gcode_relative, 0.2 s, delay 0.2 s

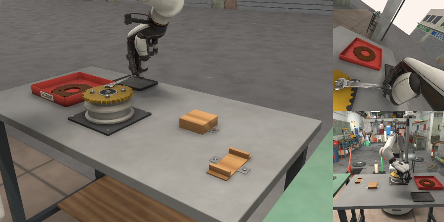R 735 63 96, 0 9 -100, 31 95 8, 9, tips 21 51 176, 34 78 178, 9 85 178, -14 61 79, -31 60 72. Base. Camera 18 -751 409, 66 64 -39, 69 -73 -1

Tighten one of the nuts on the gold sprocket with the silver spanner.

G91 G1 X-7.1 Y-30.8 Z0.0 A-0.1 B0.0 C-12.8 S0.0
